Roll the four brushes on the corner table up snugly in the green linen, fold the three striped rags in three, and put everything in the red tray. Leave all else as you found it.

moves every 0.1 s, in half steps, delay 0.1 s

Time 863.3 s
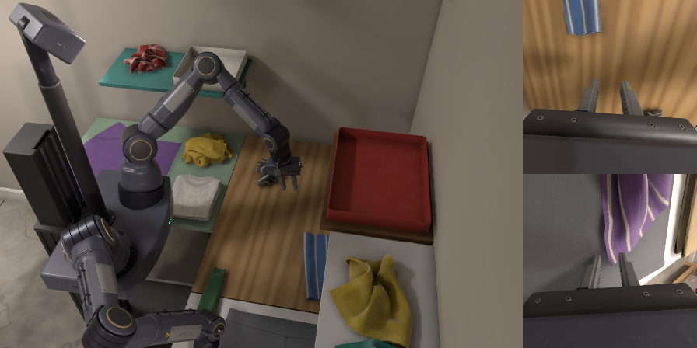C544 R446845378485582445479443421026e408743378 L513807547521598496404521520031e446711590

R494500487
R496500486e490504495
R496498486
R495498489
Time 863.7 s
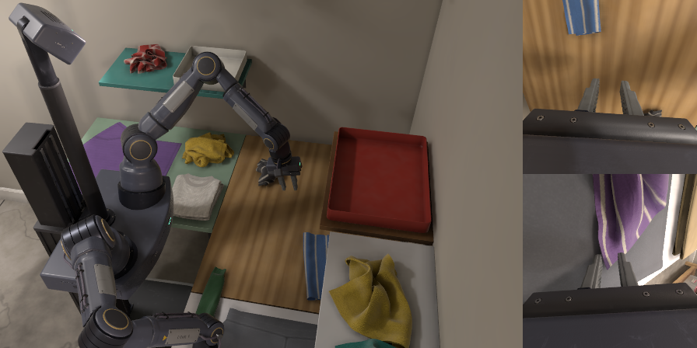C544 R445845375485582445479443421023e406743377 L513807547521598496404521520031e446711590

R496498493
hold
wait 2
R500500500500500500497
R499500498
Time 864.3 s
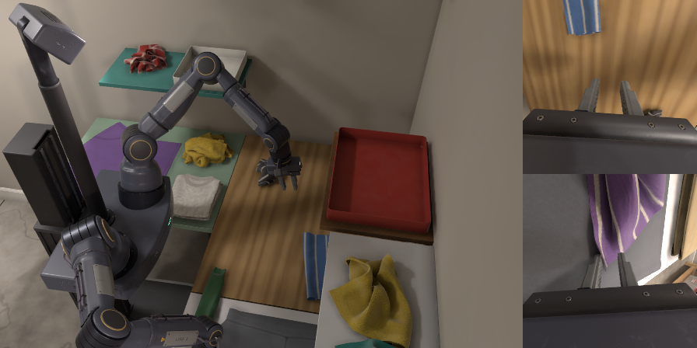C544 R445845374485582445479443421023e405743376 L513807547521598496404521520031e446711590

hold
R497500499500500500496
hold
R497500499500500500496
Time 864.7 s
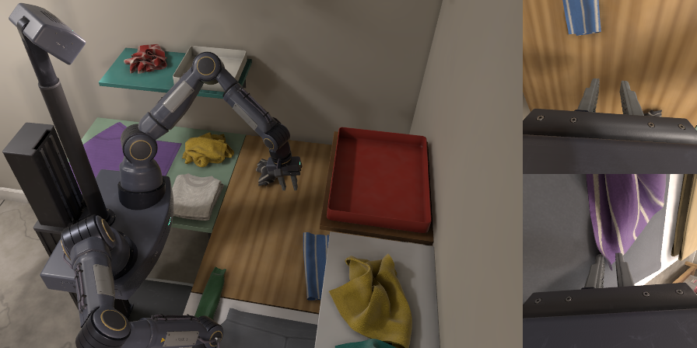C544 R445845374485582445479443421016e405743376 L513807547521598496404521520031e446711590

hold
hold
R500500500499500498497
hold
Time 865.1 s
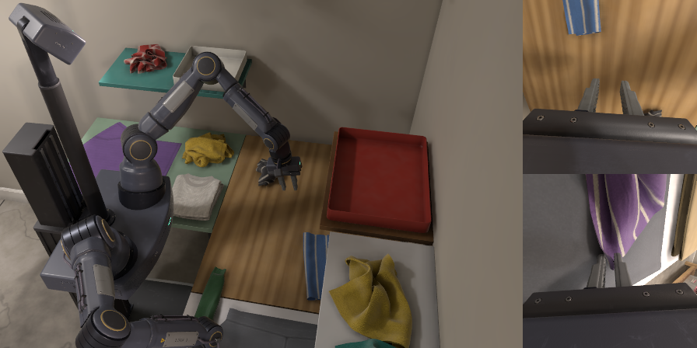C544 R444845373485582445479443421012e405743376 L513807547521598496404521520031e446711590

R498498501
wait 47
R498498501500500500497
hold
hold
hold
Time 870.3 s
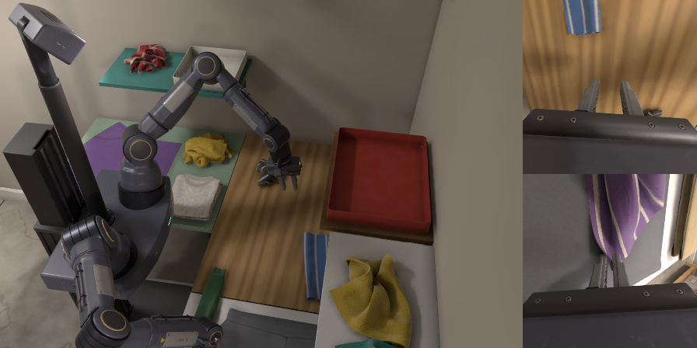C544 R445845373485582445479443421008e405743376 L513807547521598496404521520031e446711590

hold
R498500501500500500505
R498500501500500500497
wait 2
R498498501500500500506
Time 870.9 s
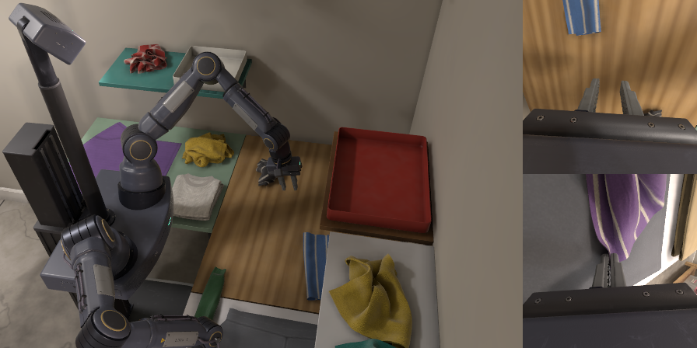C544 R445846373485582445479443421002e405743376 L513807547521598496404521520031e446711590

hold
hold
hold
hold
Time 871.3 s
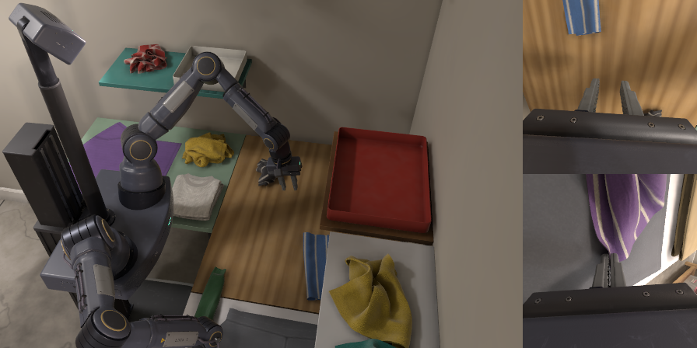C544 R445846373485582445479443421002e405743376 L513807547521598496404521520031e446711590

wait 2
R503486501503500498500
R504476500506500499500
R504470500508500498500
R504472502508500498500
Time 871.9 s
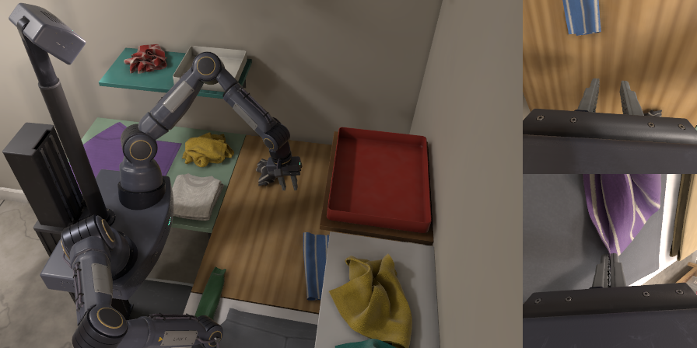C544 R445843373486584447478445419002e403741376 L513807547521598496404521520031e446711590

R503470501508500498500
R504470500508500498500
R504472500508500498500e479484496
R505472501508500498500
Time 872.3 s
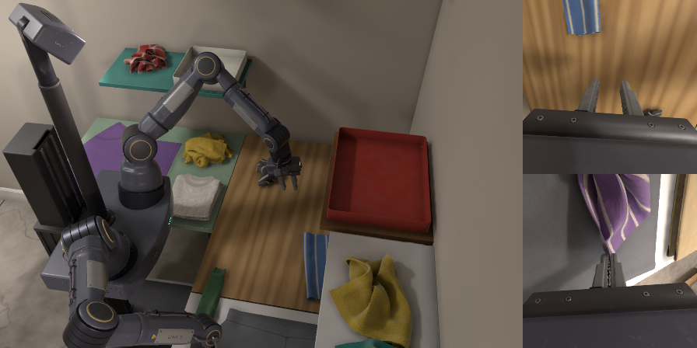C544 R447836373487587452477450416002e400735376 L513807547521598496404521520031e446711590

R501482502
hold
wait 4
R497500499
hold
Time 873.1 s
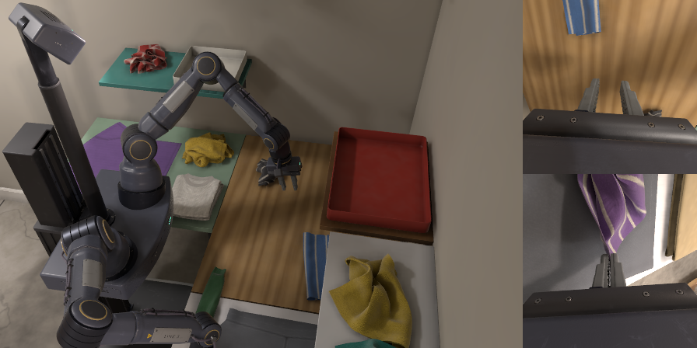C544 R447834373488588454477453415002e397733376 L513807547521598496404521520031e446711590

hold
hold
R506478499507498496500
R516454495512496493500
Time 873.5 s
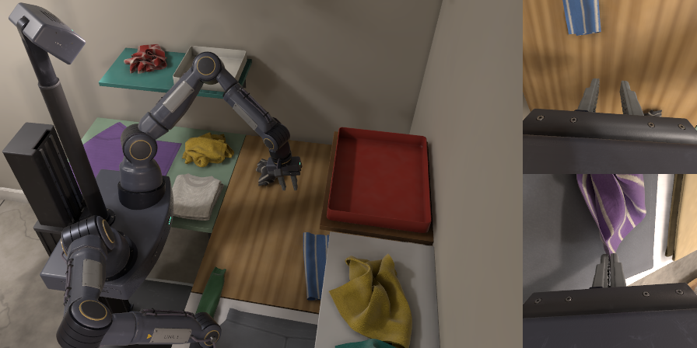C544 R447834373488588455477453415002e397733376 L513807547521598496404521520031e446711590

R521438492514496492500
R524434493514496492500
R525430492514496492500e471468506
R525426492514494492500e471472506
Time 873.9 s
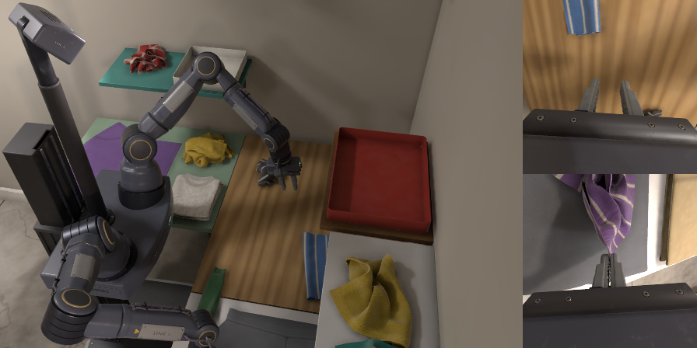C544 R452821372495593464477464410002e391725377 L513807547521598496404521520031e446711590

R525422492514494492500e475472508
R524422493514496492500e478474511
R522424494514496492500e480478510
R519426496514496492500e482480509
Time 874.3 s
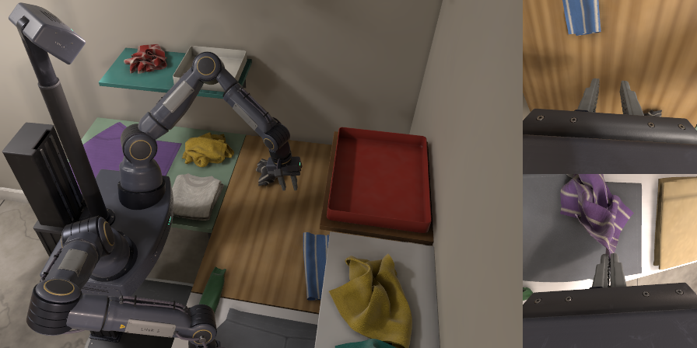C544 R458804370502596474479475406002e385718379 L513807547521598496404521520031e446711590

R513426499511496491500e479480508
R512422500510494489500
R511422503510494489500
R513420506510494489500
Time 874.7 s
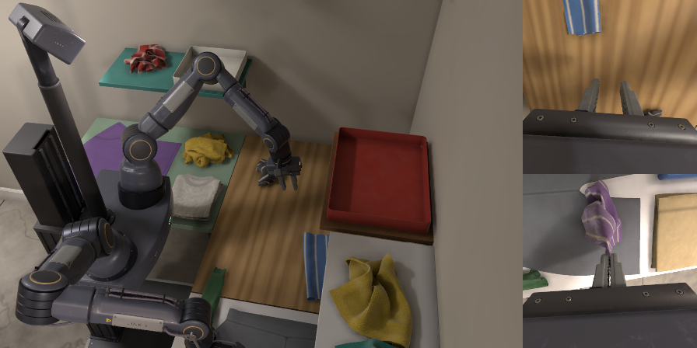C544 R461788369510598482481484403002e380713381 L513807547521598496404521520031e446711590

R513420511510494489500e486482511
R511422514510494489500e486486508
R509424515510494489500e486486508
R509430518509494488500e489488509
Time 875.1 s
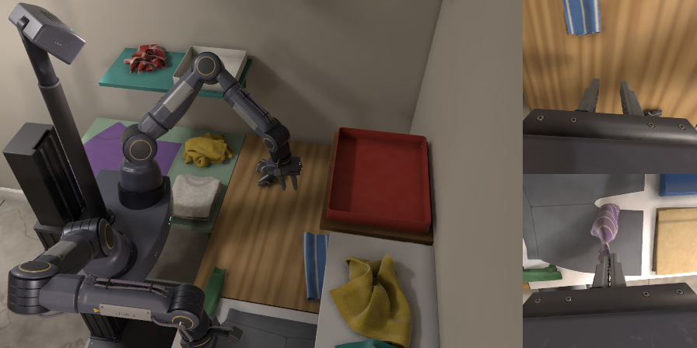C544 R464772371518598490484492402002e376709384 L513807547521598496404521520031e446711590

R507440519509496488500e488490507
R506446522508496490500e490492506
R505456527505494492500
R504462537503492493500
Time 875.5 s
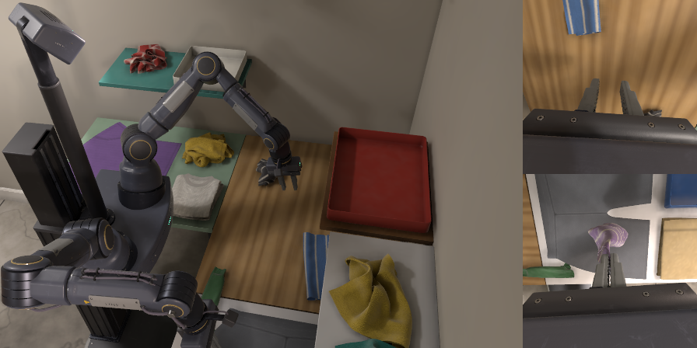C544 R466759376526597496488500401002e373706386 L513807547521598496404521520031e446711590

R502466550501494495500
R503466559500494496500
R502468569500494496500
R503472575500492496500e499482517
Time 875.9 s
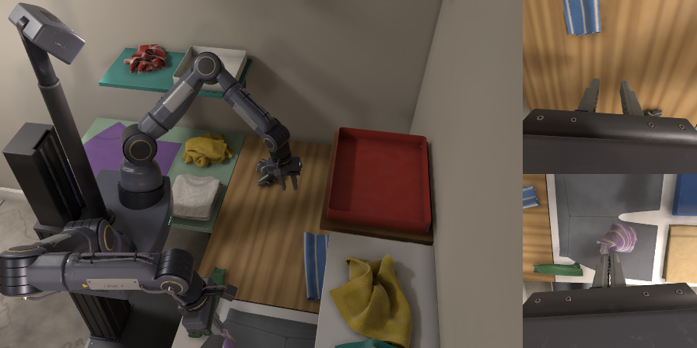C544 R467752386529596498493500400002e372702390 L513807547521598496404521520031e446711590

R503478578500492496500e499484514
R503480578500494496500e500482516 L498498501
R503484578501494495500e501482518
R500490577501492495500e503484517
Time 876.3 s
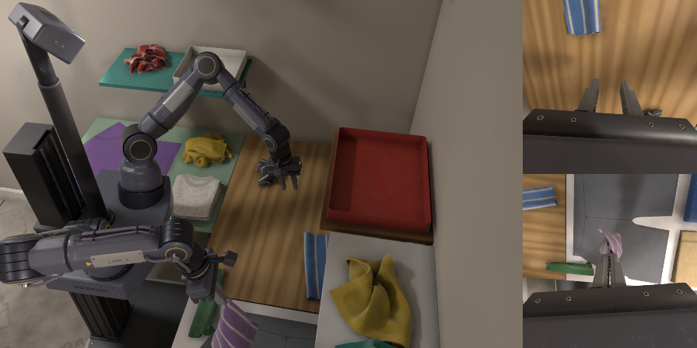C544 R468748403533595499497500400002e371697394 L513807547521598496404521520031e446711590

R499494575e508486516
R499496575499494498500e512488516
R500498573500494500500
R497500577
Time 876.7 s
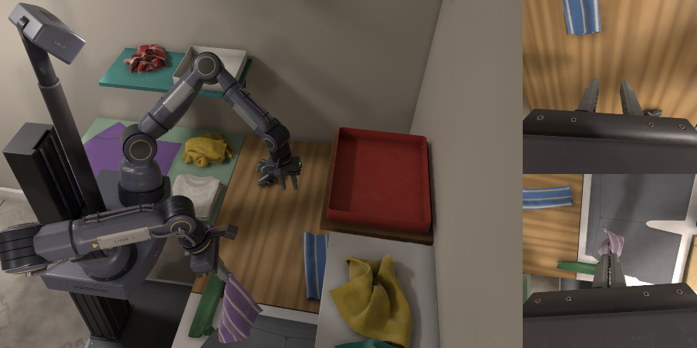C544 R469747419535594500502500400002e372694398 L513807547521598496404521520031e446711590

R496498575502496499500
R496498578502494499500
R494498579500494500500e528492511
R494498579500496500500e531494509
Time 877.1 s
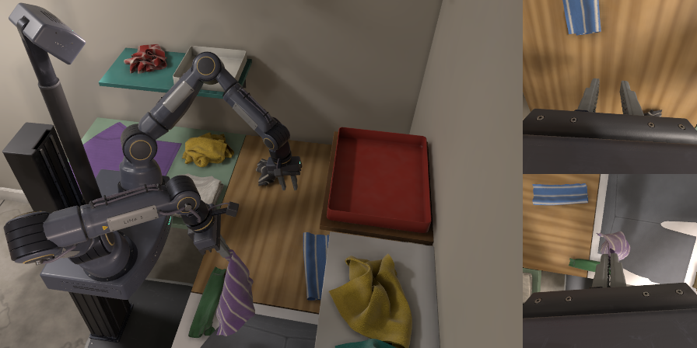C544 R468747436534594502505500400002e376690402 L513807547521598496404521520031e446711590

R496498578500496500500
R495500576500494500500
R493498574502494499500
R494498571502494499500
